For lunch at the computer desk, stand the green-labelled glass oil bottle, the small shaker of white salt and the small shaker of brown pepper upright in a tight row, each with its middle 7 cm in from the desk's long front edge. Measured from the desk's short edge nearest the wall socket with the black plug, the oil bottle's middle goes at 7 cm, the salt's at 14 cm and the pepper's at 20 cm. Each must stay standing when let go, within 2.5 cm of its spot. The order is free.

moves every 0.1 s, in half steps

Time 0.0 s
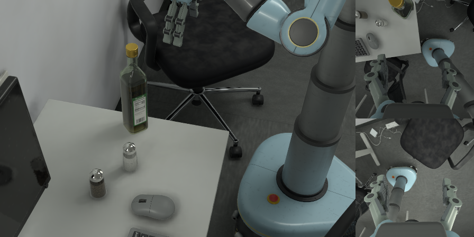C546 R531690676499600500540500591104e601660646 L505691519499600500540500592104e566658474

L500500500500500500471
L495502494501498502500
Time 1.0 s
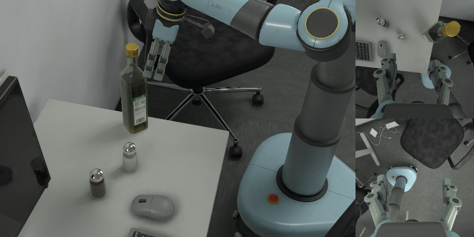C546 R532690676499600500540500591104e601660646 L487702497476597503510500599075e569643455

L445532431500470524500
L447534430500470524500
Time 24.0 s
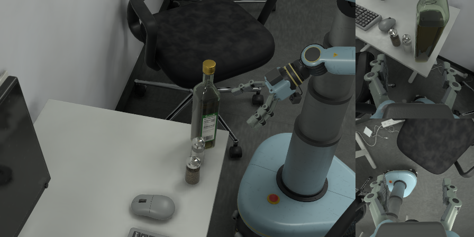C546 R531726676499600500540500591104e600696646 L545744505421557477473500596104e657679489

hold
hold
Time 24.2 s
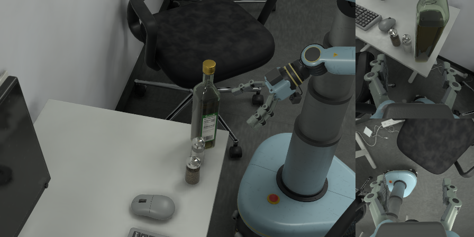C546 R531726676499600500540500591104e600696646 L545744505421557477473500596104e657679489

hold
hold
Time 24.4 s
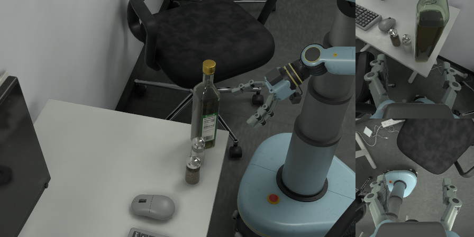C546 R531726676499600500540500591104e600696646 L545744505421557477473500596104e657679489

done
